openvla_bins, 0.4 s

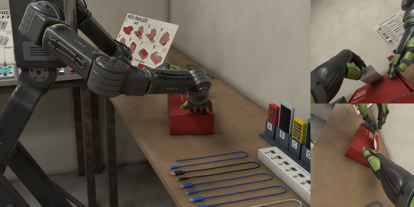R 125 80 1541, 1 93 37, 14 -37 92, 30, tips 55 104 74, 27 144 97, 5 154 99, -18 145 97, -40 123 85. L 99 -68 1654, 89 43 16, -46 83 31, 3, tips 15 -38 124, 21 -56 125, 4 -56 125, -13 -56 122, -28 -58 109. Base. Camera 1471, -1 -94 -35

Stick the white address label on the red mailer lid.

128 128 128 128 128 128 72 128 128 128 128 128 128 128 127 129 129 128 127 128 128 128 116 145 135 128 128 128 7 128 128 128 128 128 128 128 128 128 128 128 128 128 128 128 128 128 128
